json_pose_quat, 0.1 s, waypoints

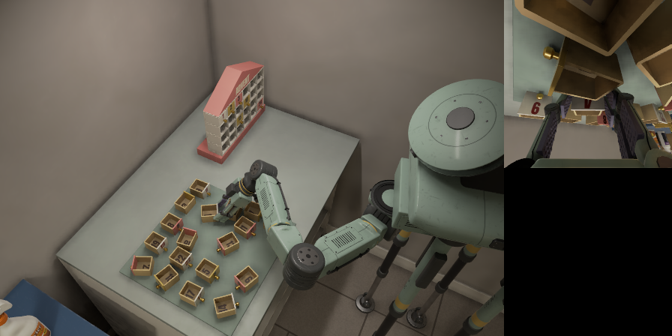R 767 18 40, 58 21 -79, -35 94 0, 49. Base. Camera 431 787 1255, 18 -62 -76, -97 -26 -1
{"arm": {"position": [0.767, 0.018, 0.040], "rotation": [0.320, -0.166, 0.931, 0.057], "gripper": 0.049}, "base": [0.000, 0.000, 0.000]}

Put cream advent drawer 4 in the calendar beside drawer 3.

{"arm": {"position": [0.767, 0.017, 0.067], "rotation": [0.313, -0.167, 0.933, 0.056], "gripper": 0.040}}
